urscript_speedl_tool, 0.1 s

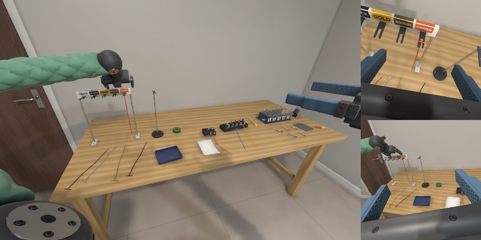R 269 98 298, -55 7 83, 83 -5 55, 110. L -313 212 749, -21 65 73, 96 0 27, 110. Camera 630, 0 48 87, 100 0 0

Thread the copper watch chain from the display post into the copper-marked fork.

halt
